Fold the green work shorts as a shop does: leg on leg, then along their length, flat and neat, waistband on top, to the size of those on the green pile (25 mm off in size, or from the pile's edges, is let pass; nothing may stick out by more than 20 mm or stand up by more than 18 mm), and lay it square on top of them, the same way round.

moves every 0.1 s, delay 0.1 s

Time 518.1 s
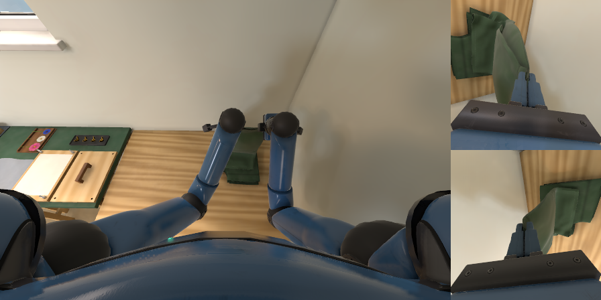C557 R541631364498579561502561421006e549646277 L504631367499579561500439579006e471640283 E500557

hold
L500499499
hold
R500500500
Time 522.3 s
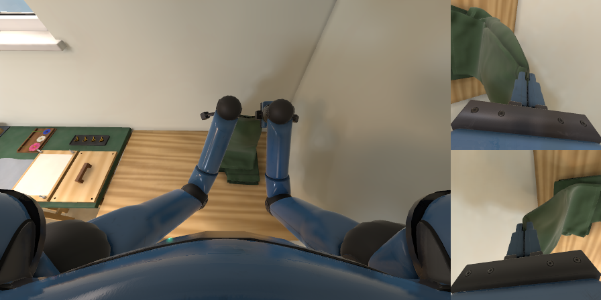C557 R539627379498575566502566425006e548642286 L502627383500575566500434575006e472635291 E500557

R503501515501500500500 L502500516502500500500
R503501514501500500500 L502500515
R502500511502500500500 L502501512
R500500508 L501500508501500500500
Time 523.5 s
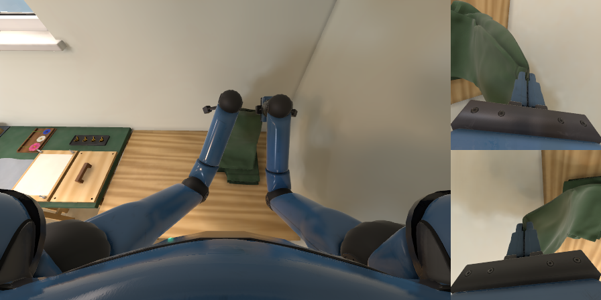C557 R540628386498573568502568427006e548640289 L503627390500574568500432574006e473632295 E500557

hold
hold
hold
R498498498 L498498498
R496497497 L496497496
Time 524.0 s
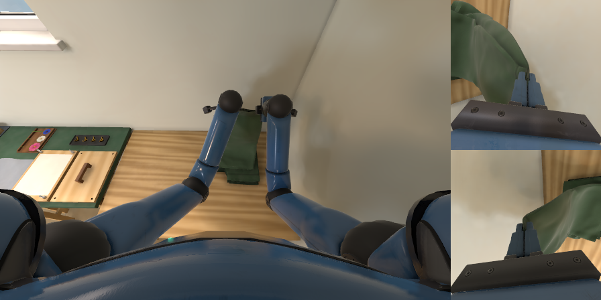C557 R540628386498573568502568427006e548640289 L503627390500574568500432574006e473633295 E500557

R494496496 L495496495
R494495495 L494495495
R494495495 L493495494
R494495495 L494496494
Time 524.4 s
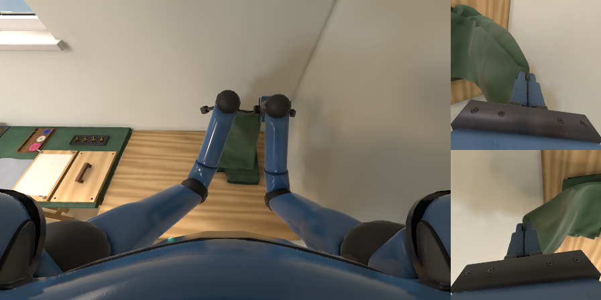C557 R538626384498573568502568427006e547640289 L501626388500574568500432574006e472633294 E500557

R495496496 L495496495
R496497497 L496497497
L498498498
hold
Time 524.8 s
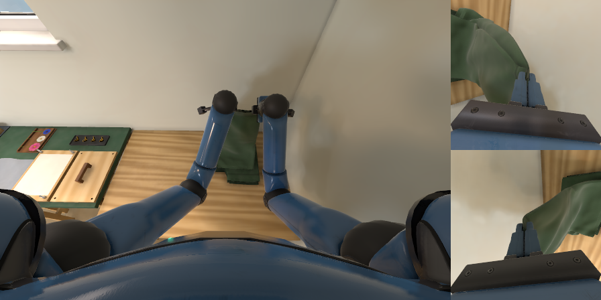C557 R536625383498573568502568427006e546640289 L499625387500573568500432573006e471634294 E500557

R500500499
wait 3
R500499499
hold
hold
R500503504 L500503504
R501508509 L501508509
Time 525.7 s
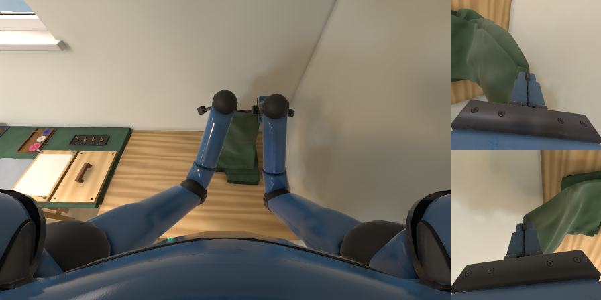C557 R536625383498573568502568427006e546640289 L499625387500573568500432573006e471634294 E500557

R502512513 L501512513
R502514516 L502514516
R502516517 L502515517
R502517518 L502516518501501500500
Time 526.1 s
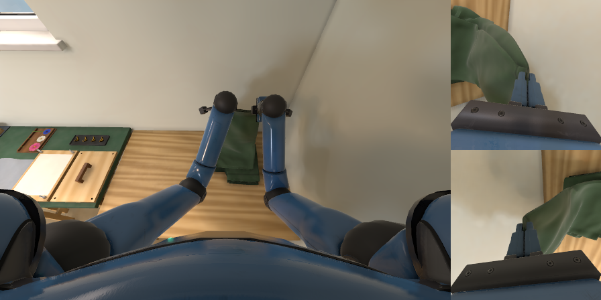C557 R537631389498573568502568427006e547640290 L500631393499574568500432574006e470633295 E500557

R502516518 L502516518
R502515518 L502515518
R502515518 L502514518
R503515519 L502514519500500500500
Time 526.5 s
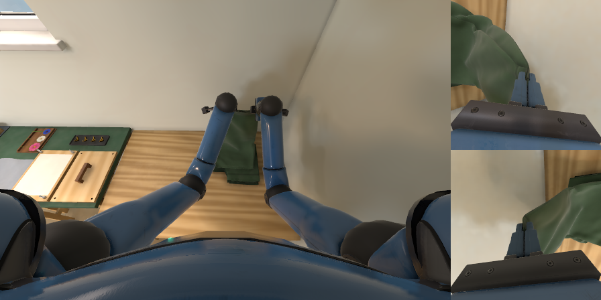C557 R537637397498573568502568427006e547639291 L500637401500573568500432573006e470632297 E500557

R503514520500500500500 L502514520
R502514521 L502515521500500500500
R502514522500500500500 L502515521
R502515521 L502514520500500500500
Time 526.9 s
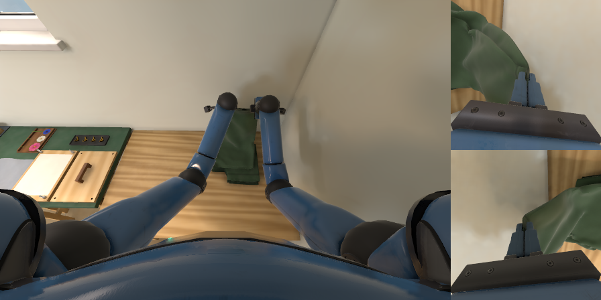C557 R539645407498574568502568426006e548636297 L502645411500574568500432574006e471627303 E500557

R502515520500500500500 L502514519499500500500
R502516518499500500500 L502515518
R502517518499500500500 L503517518
R503520517499500500500 L503520517499500500500
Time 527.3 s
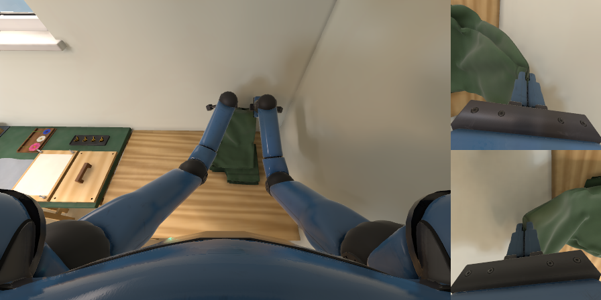C557 R539652415498574567502567426006e548633300 L502651419500575567500433575006e472623307 E500557

R503521517499500500500 L502521517
R502521516499500500500 L502520516499500500500
R502518513499500500500 L502518512499500500500
R502514509499500500500 L502514509499500500500
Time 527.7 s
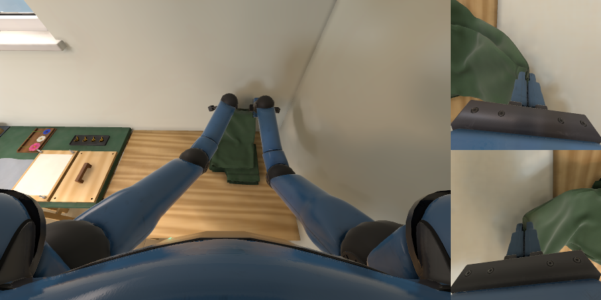C557 R541661423498576565502565424006e548629306 L503661427499576565500435576006e474614314 E500557

R501507504499500500500 L501507504
hold
hold
hold
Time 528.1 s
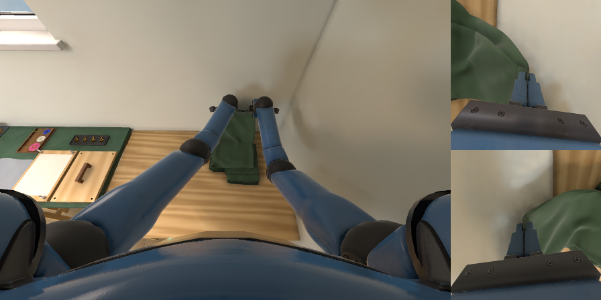C557 R541665426498577564502564423006e548627308 L504665429499576565500435576006e475609317 E500557

hold
hold
hold
R500500501
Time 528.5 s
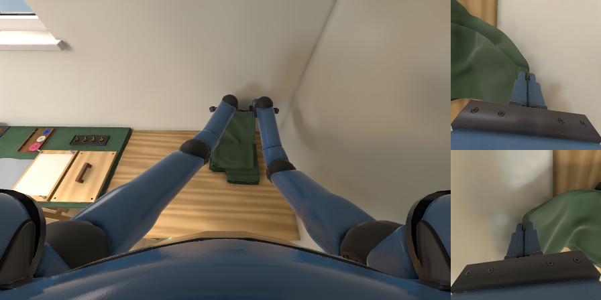C557 R541665426498577564502564423006e549627308 L504665429499576565500435576006e475609318 E500557

L500499500
hold
hold
hold
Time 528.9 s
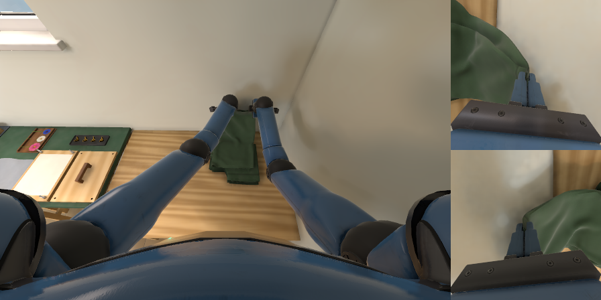C557 R541665426498577564502564423006e549626309 L504665429499576565500435576006e475608318 E500557

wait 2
R500502492497500500500 L500502492497499500500
R500505484495500500500 L500505484494498499500
R500507478494500500500 L501507478494498499500
R501508476494500499500 L501507476494498500500
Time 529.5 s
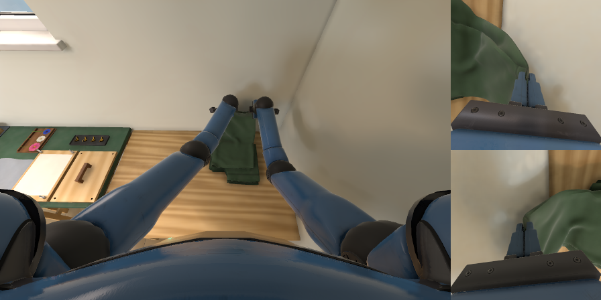C557 R541666423498579561502561421006e549628307 L504666426499579561498439579006e475610316 E500557

R501509475494500499500 L501508474494498500500
R501509474494500500500 L501508474494498500500
R500509475494500500500 L501509474495497500500
R501509476495500500500 L500509475496496500500
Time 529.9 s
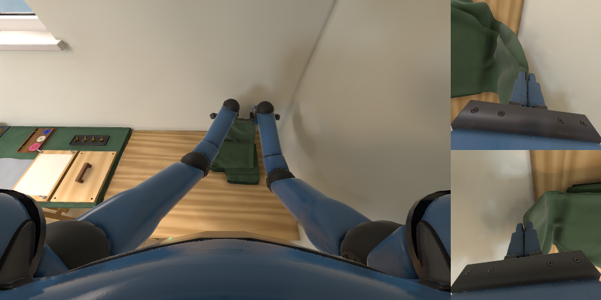C557 R542671411499585553502553415006e549634300 L505670414497585553495447585006e474621309 E500557

R501510476496500500500 L500510475496496500500
R501510475496500500500 L501510475496496500500
R500510474496500500500 L501510475496496499500
R500511475497500500500 L501511475496497499500
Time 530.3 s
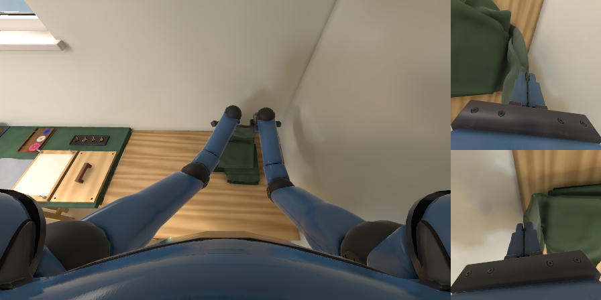C557 R542675401499587549502549413006e549638294 L505674404495587549491451587006e473626303 E500557

R500512477500500500500 L500512476500498500500
R501513479503500500500 L500513478503499501500
R501514479504500500500 L501514479505500501500
R501514479505500500500 L501514479505500501500
